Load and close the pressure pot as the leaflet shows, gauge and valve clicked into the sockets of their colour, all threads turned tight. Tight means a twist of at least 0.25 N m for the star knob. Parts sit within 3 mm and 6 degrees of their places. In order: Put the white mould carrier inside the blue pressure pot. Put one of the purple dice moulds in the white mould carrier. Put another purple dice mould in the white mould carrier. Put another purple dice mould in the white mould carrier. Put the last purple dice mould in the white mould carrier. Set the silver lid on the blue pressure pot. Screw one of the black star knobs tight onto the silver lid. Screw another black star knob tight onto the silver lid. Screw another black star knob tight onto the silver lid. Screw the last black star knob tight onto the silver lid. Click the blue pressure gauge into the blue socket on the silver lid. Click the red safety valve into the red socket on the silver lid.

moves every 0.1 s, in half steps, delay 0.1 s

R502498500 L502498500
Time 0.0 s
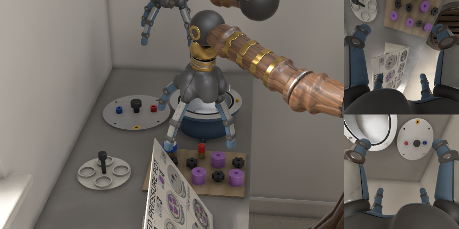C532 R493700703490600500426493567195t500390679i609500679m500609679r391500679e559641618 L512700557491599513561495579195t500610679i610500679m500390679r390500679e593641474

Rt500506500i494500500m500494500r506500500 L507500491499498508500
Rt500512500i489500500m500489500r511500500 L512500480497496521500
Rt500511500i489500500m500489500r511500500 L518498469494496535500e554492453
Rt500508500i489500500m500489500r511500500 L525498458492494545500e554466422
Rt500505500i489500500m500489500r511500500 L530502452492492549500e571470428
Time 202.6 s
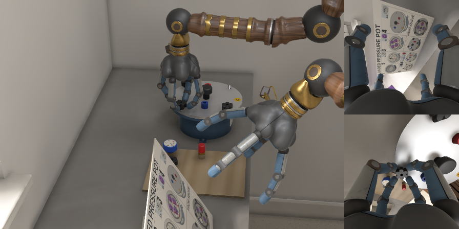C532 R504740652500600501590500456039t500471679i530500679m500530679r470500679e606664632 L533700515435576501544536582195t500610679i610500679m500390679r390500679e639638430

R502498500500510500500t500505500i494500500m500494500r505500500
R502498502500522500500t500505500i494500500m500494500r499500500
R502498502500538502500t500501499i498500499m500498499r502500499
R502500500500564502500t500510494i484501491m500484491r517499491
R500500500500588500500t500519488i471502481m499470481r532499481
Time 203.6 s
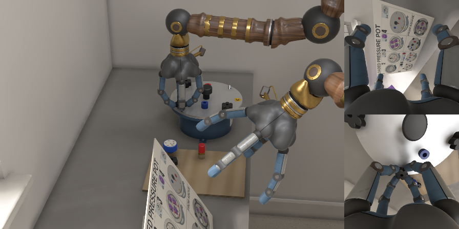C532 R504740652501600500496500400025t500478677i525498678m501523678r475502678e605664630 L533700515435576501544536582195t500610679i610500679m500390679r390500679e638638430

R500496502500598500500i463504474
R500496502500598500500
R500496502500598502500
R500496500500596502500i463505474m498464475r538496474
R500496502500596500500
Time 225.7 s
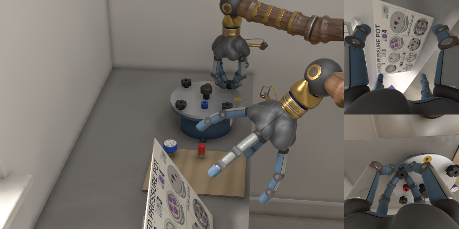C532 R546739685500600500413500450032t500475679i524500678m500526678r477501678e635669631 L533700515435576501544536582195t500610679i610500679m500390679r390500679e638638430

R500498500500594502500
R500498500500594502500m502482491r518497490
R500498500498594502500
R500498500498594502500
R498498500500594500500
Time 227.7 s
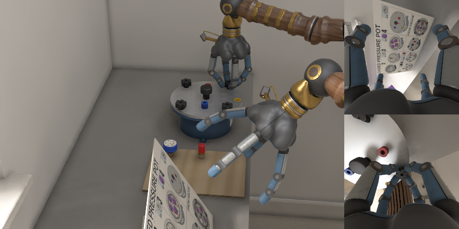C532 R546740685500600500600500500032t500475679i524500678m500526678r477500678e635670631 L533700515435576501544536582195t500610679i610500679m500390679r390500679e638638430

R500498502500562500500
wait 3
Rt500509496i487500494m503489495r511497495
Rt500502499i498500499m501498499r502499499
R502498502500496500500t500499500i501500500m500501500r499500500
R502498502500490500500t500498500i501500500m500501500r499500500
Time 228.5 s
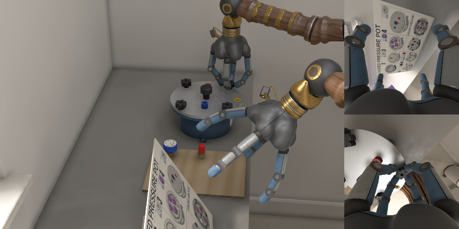C532 R546740685500600500596500472033t500475679i524500679m500527678r477500678e635669631 L533700515435576501544536582195t500610679i610500679m500390679r390500679e638638430

R502498502500476500500i502500499m500501499r498500499
R502500502500460500500t500498499i502500499m501502499r498500499
R502500500500436500500t500497500i503499500m501503500r497500500
R502498500500416500500r498500500
R502498500500408500500m500500501
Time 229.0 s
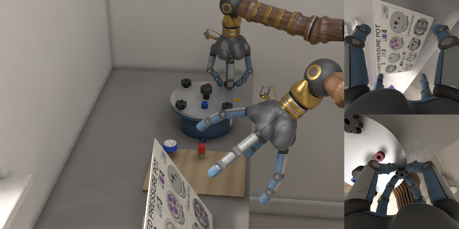C532 R546740685500600500600500504039t500471679i527500678m500530678r473500678e635669631 L533700515435576501544536582195t500610679i610500679m500390679r390500679e638638430

R502500500500406500500m500498500
R502500502500406500500r500501499
R502500502500406500500
R502498500500406500500i502500500m499500500r499500500
R502498500500406500500m500501500r498500501
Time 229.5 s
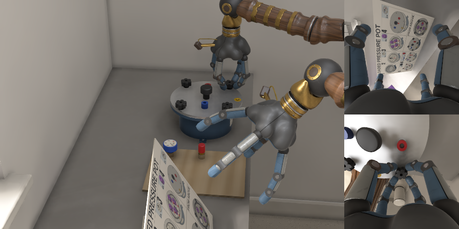C532 R546740685500600500559500581040t500470679i528500678m500530678r472500678e635669631 L533700515435576501544536582195t500610679i610500679m500390679r390500679e638638430

R502498500500408500500
R502500500500408500500
R502500502500406500500
R502498502500406500500
R502498500500408500500
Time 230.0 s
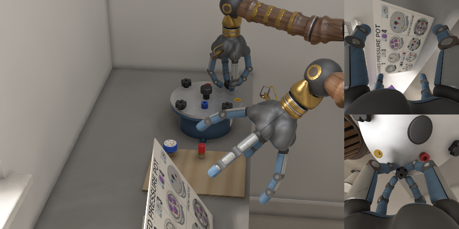C532 R546740685500600500466500594041t500470679i530500679m500531678r470500678e635669631 L533700515435576501544536582195t500610679i610500679m500390679r390500679e638638430

R502500500500408500500
R502500500500406500500
R500498500500406500500
R500498500500406500500
R502498500500406500500
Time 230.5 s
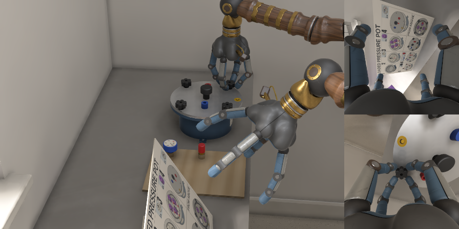C532 R546739685500600500405500532041t500470679i530500679m500531678r470500678e635669631 L533700515435576501544536582195t500610679i610500679m500390679r390500679e638638430

R502500502500408500500
R502500502500408500500
R502498500502406500500
R502498500502406500500
R502500500500408500500
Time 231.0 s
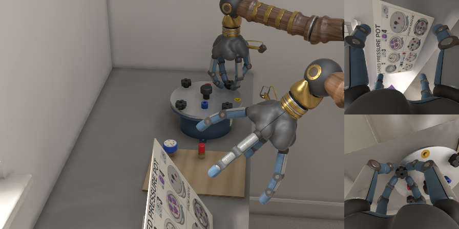C532 R546739685500600500411500454041t500470679i530500679m500531678r470500678e635669631 L533700515435576501544536582195t500610679i610500679m500390679r390500679e638638430

R502500500500408500500
R502498500500406500500
R502498500500406500500
R502498500500406502500
R502500500500406502500
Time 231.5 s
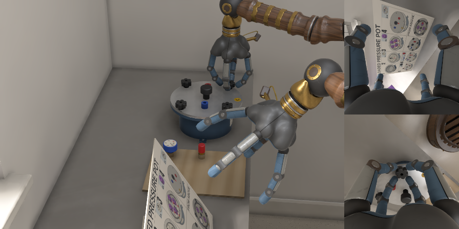C532 R546739685500600500490500401041t500470679i530500679m500531678r470500678e636669631 L533700515435576501544536582195t500610679i610500679m500390679r390500679e638638430

R502500502500408500500
R500498500502408500500
R500498500502412500500
R502500502500444500500
R502500502500480500500
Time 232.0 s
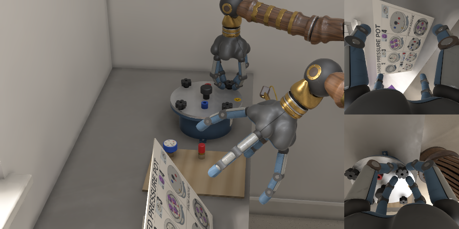C532 R546739685500600500563500423041t500470679i530500679m500531678r470500678e636669631 L533700515435576501544536582195t500610679i610500679m500390679r390500679e638638430

hold
R502498500
Rt500503500i499500501m500499501r501500501
Rt500506500i496500501m500496501r504500501
R502498500500502500500i495500500m500495500r505500500
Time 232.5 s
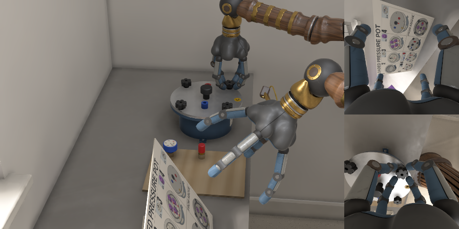C532 R546739685500600500570500429037t500473679i529500679m500530679r471500679e636669631 L533700515435576501544536582195t500610679i610500679m500390679r390500679e638638430

R502498500500506500500t500506500i494500500m500494500r506500500
R502500500500510500500t500506499i498500499m500494499r502500499
R502500500500520500500t500501499i497501498m500498499r503500499
R502500500500536502500t500505496i489501494m500491495r510499495
R502500500498560502500t500511494i481501491m499484491r517499491
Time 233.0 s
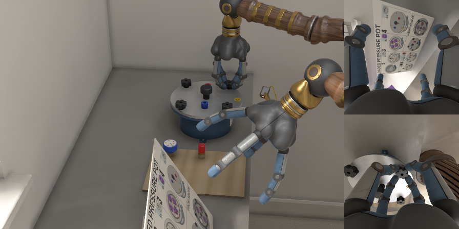C532 R546739685500600501560500420030t500476679i528499680m501526679r473501680e636669631 L533700515435576501544536582195t500610679i610500679m500390679r390500679e638638430

R502498502498582500500t500515492i477501488m499479489r522499488
R502498500500592500500t500514493m499481490r521500489
R502498500500594500500r522500489
R500498500500594500500m500481490
R500498500500594500500
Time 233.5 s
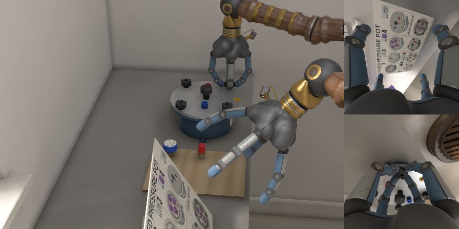C532 R546740685500600500485500401026t500478678i526500679m500524678r475500679e636670631 L533700515435576501544536582195t500610679i610500679m500390679r390500679e638638430

R500498500500594500500
R500498500498594502500
R500498500498594502500
R500498500500592500500
R500498500500592500500
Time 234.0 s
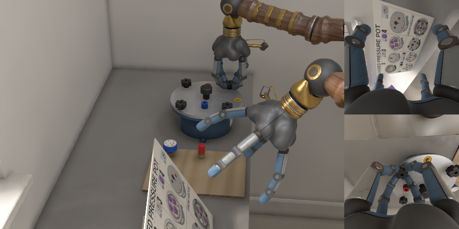C532 R546740685500600500409500458026t500478678i526499679m501524678r475500679e636669631 L533700515435576501544536582195t500610679i610500679m500390679r390500679e638638430

R500498500500594500500
R500498500498594502500
R498498500498594502500
R498498500500594500500
R498498500500594500500i478500489r521501488
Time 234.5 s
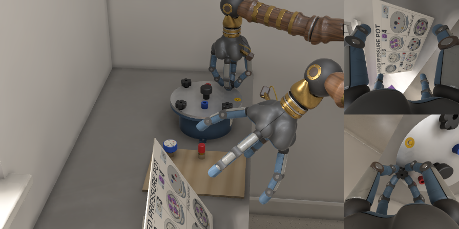C532 R546740685500600500407500537026t500478678i526499679m500524678r475500679e636669631 L533700515435576501544536582195t500610679i610500679m500390679r390500679e638638430

R498498500500594502500
R500498502500592502500
R500498502500592502500
R498498502500594502500
R498498502500594502500
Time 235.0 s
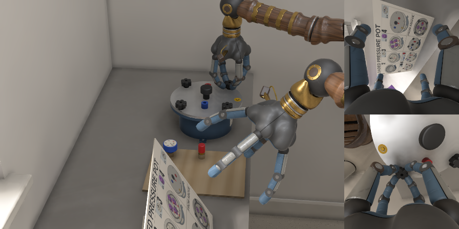C532 R546740685500600500479500598026t500478678i526499679m500524678r475500679e636670631 L533700515435576501544536582195t500610679i610500679m500390679r390500679e638638430

R500498502500594500500
R500498502500594500500
R500498502500594502500
R500498502500594502500
R500498502500594500500
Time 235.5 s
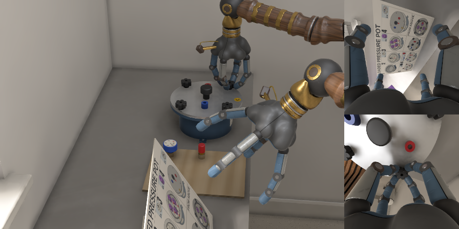C532 R546740685500600500556500583026t500478678i526499679m500524678r475500679e635670631 L533700515435576501544536582195t500610679i610500679m500390679r390500679e638638430

R500498502500594500500
R502498502500594500500
R502498502500592500500
R502498502500592500500i479499489r522502488
R502498502500590500500
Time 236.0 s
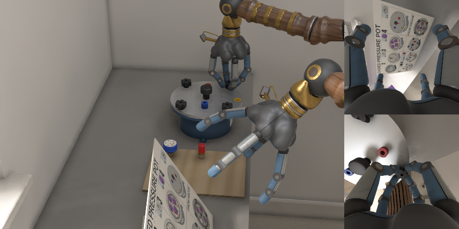C532 R546740685500600500600500500026t500478678i526499679m500524678r475500679e635669631 L533700515435576501544536582195t500610679i610500679m500390679r390500679e638638430

R502498502500562500500
hold
hold
hold
Rt500508496i487500494m500488494r513501493
R502498500500498500500t500501499i498500499m500498499r502500499
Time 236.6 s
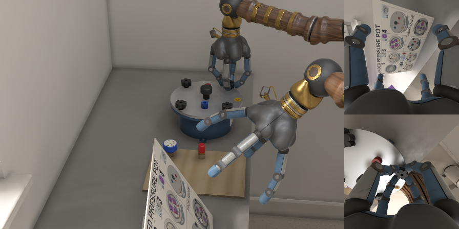C532 R546740685500600500596500473026t500478678i526499679m500524678r475500679e635669631 L533700515435576501544536582195t500610679i610500679m500390679r390500679e638638430

R502498500500496500500t500499500i501500500m500501500r499500500
R502498502500492500500t500499500i501500500m500501500r499500500
R502498502500478502500t500498500i502500500m500502500r499500500
R502498500500460502500t500498500i502500500m500502500r498501500
R502500500500436500500t500494500i504500500m501504500r496501500
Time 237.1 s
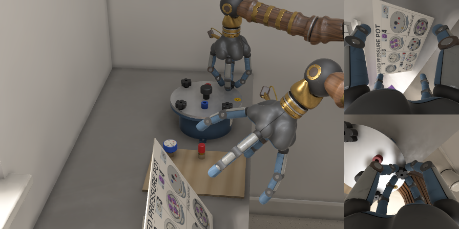C532 R546740685499600500599501485032t500475679i528500679m499527679r471499679e635669631 L533700515435576501544536582195t500610679i610500679m500390679r390500679e638638430

R502500500500416500500t500494500i502500500m501505500r497500500
R502498500500408500500t500495500r499500500
R502498500502406500500t500498500m500501500
R500498500502406500500
R502500500500408500500t500501500
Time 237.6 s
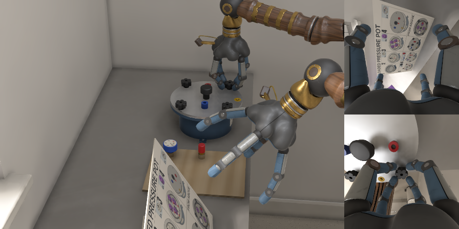C532 R546740685500600501578500562043t500468679i531500679m500532679r469500679e636670631 L533700515435576501544536582195t500610679i610500679m500390679r390500679e638638430

R502500502500408500500
R502500502500406500500
R502498500500406500500
R502498500500406500500
R502498500500406500500
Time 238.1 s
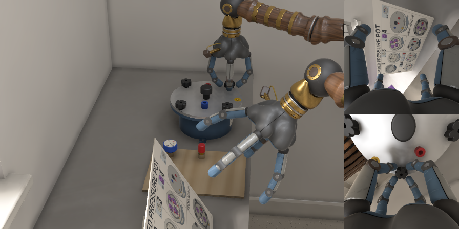C532 R546740685499600500492500600042t500469679i531500679m500531679r469500679e636670631 L533700515435576501544536582195t500610679i610500679m500390679r390500679e638638430

R500500500500408500500
R500500502500408500500
R502498502500406500500
R502498500502406500500
R502500500502408500500
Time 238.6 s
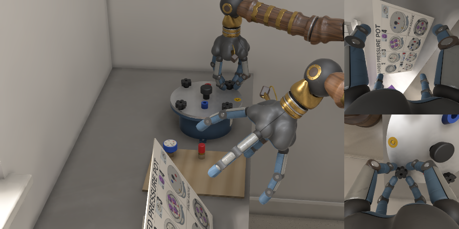C532 R546740685499600500417499556042t500469679i531500679m500531679r469500679e636670631 L533700515435576501544536582195t500610679i610500679m500390679r390500679e638638430

R502500500500408500500
R502498500500406500500
R502498500500406500500
R502500500500406500500
R500500500502408500500
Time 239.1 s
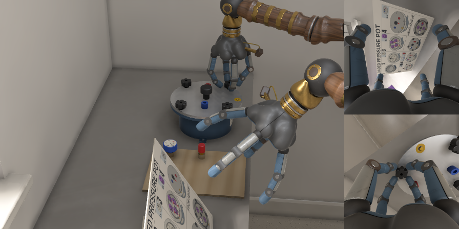C532 R546740685499600500402499479042t500469679i531500679m500531679r469500679e636669631 L533700515435576501544536582195t500610679i610500679m500390679r390500679e638638430

R500498500502408500500
R502498502500406500500
R502498502500406500500
R502500500500406500500
R502500500502408500500
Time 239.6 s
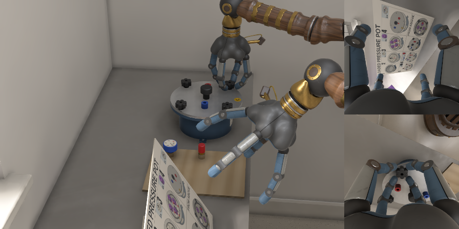C532 R546740685500600500455500410042t500469679i531500679m500531679r469500679e635669631 L533700515435576501544536582195t500610679i610500679m500390679r390500679e638638430

R502498500502436500500
R502498500500474500500
hold
R502500502500500500500
hold
R502498500t500501500i498500499m500499500r502500499
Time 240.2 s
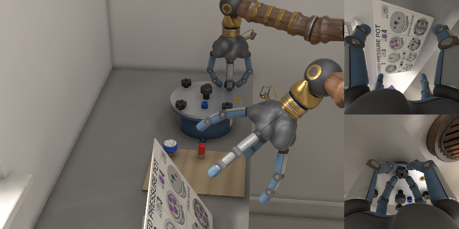C532 R546740685500600500492500400042t500469679i531500679m500531679r469500679e635669631 L533700515435576501544536582195t500610679i610500679m500390679r390500679e638638430

Rt500505500i494500499m500495500r506500499
R502498500500502500500i495500500r506500500
R502500500500504500500t500505500i496500500m500495500
R502500500500508502500t500499500i501500500m500498500r505500500
R502500500500518502500t500499500m500500499r506500500
R502500502500532500500t500508496i489500495m499489495r510500495
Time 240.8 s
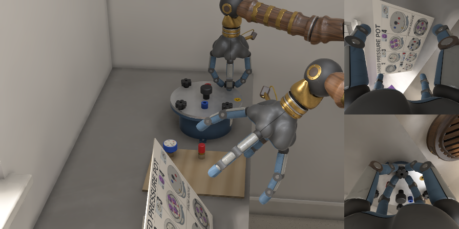C532 R546740685499600500487500401035t500472679i528500679m501527679r475500680e636669631 L533700515435576501544536582195t500610679i610500679m500390679r390500679e638638430

R502500502500556500500t500518491i476500487m499476487r522500487
R502500502498580500500t500524487i468500481m499468481r529499480
R502498500498590500500t500526485i466500479m499465478r532499478
R502498500500592500500t500527484i464500476m499462475r534499476
R502498500500594500500
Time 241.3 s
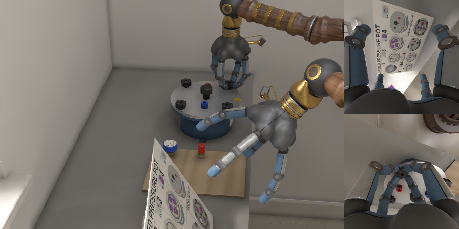C532 R546740685500600500429500429031t500475678i524500678m501525678r479500678e635670631 L533700515435576501544536582195t500610679i610500679m500390679r390500679e638638430

R502496498500594500500
R502496498500594500500
R502496498500594502500
R500496498498594502500
R500496498498594502500
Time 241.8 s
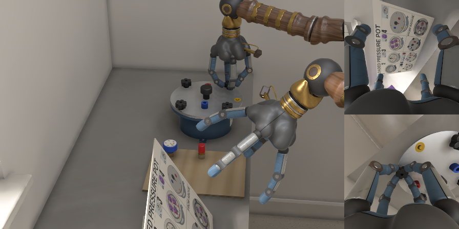C532 R546740685500600501401500512031t500475678i524500677m501525678r479500678e636670631 L533700515435576501544537582195t500610679i610500679m500390679r390500679e638638430

R500496498500592500500
R500496498500592500500
R498496498500594502500
R498496498500594502500
R498496500500594502500
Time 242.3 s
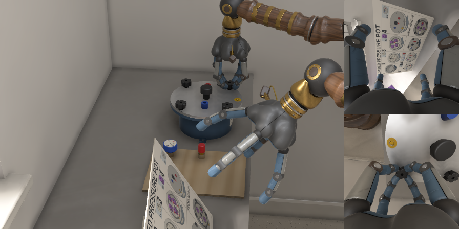C532 R546740685500600500440500580031t500475678i524500677m500525678r479500678e635669631 L533700515435576501544536582195t500610679i610500679m500390679r390500679e638638430

R498496500500594502500
R498496500500590502500
R498496500500576502500
R496496501500560502500
R496496502500552502500
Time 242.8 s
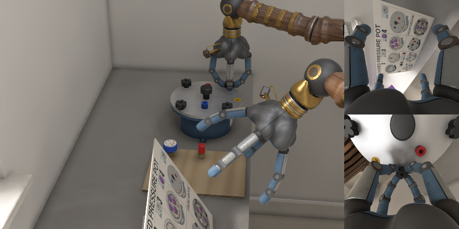C532 R547740685500600500519500598031t500475678i524499677m502525678r479501678e636670631 L533700515435576501544536582195t500610679i610500679m500390679r390500679e638638430

R496496502500548500500t500527483m496462475r533495477
R496496502500538500500i465505477m494463475r533493477
R498496502500526502500
R498496500500518502500i467510478m491463476r533489477
R498496500500518502500i467512478m489464476r534487476
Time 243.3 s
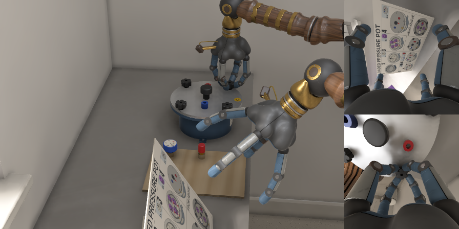C532 R546740685500600500555500583029t500476678i522493677m506524677r479507677e635670631 L533700515435576501544536582195t500610679i610500679m500390679r390500679e638638430

R500496500500518502500t501526484i468513478r534485475
R500496500500518502500i469515478m488464475r535483475
R500496500500530500500
R500496500500544500500i469517479m487463476r535481475
R500496500500538502500t501525484i469518478m487463475r535480474
